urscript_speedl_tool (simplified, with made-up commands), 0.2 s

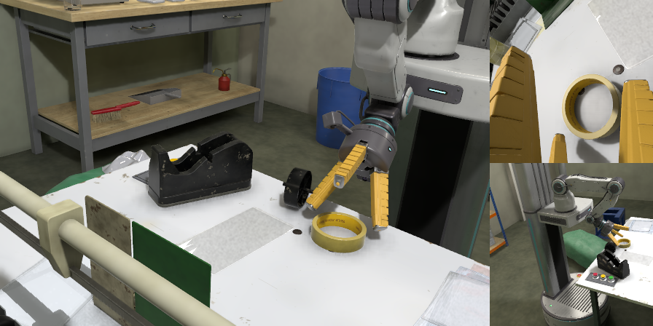R 175 397 713, -42 54 -73, -61 42 67, 101. Camera 1212, 2 41 91, 100 -5 0

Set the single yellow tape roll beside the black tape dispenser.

speedl(in_tool([-0.012, 0.003, 0.058, 0.16, 0.32, 0.00]), a=5)
rq_move(0)
